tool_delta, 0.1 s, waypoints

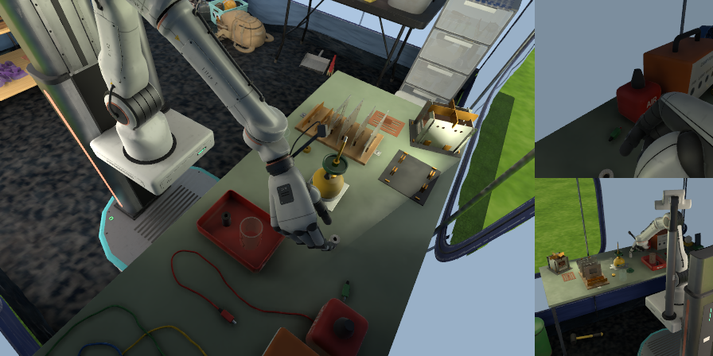R 190 607 302, 63 78 -6, -10 0 -100, 26, tips 22 34 177, 22 100 178, 9 62 105, -14 57 94, -31 55 85. Base. Camera 684, 6 80 60, 100 -7 0

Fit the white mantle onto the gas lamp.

R499500503499500500499t500500500i500499500m500500500r500500500l500500500 B500500500
